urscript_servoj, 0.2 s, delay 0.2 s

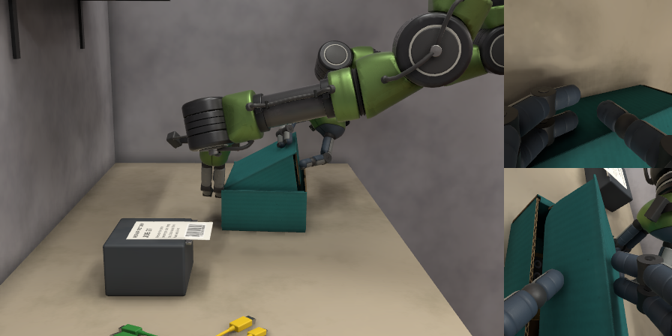R joints -6 -18 110 33 -89 -28, 410 -33 126, 52 72 -46, 65 2 76, 38, tips 0 -28 146, 12 27 146, -12 27 146. L joints -3 15 61 77 -81 73, 558 9 70, 9 -57 -82, -3 -82 57, 13, tips 0 16 145, 12 -15 147, -12 -15 146. Torso joints 738. Base. Camera 381 1118 363, 10 -97 -23, -100 -10 0
servoj([-0.1066, -0.3208, 1.9139, 0.5712, -1.5494, -0.4944]) # right
rq_move(178) # right
set_thumb([0.000, -0.028, 0.146]) # right
set_index([0.012, 0.027, 0.146]) # right
set_middle([-0.012, 0.027, 0.146]) # right
servoj([-0.0570, 0.2668, 1.0683, 1.3397, -1.4068, 1.2714]) # left
rq_move(228) # left
set_thumb([0.000, 0.016, 0.145]) # left
set_index([0.012, -0.015, 0.147]) # left
set_middle([-0.012, -0.015, 0.146]) # left
set_torso([0.738])
set_base([0.000, 0.000, 0.0000])

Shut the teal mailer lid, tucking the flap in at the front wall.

servoj([-0.1078, -0.3246, 1.8662, 0.5702, -1.5021, -0.5212]) # right
rq_move(179) # right
set_thumb([0.000, -0.028, 0.145]) # right
set_index([0.012, 0.027, 0.147]) # right
servoj([-0.0576, 0.2636, 1.0708, 1.3417, -1.4021, 1.2720]) # left
set_thumb([0.000, 0.015, 0.146]) # left
set_base([0.000, 0.000, 0.0001])
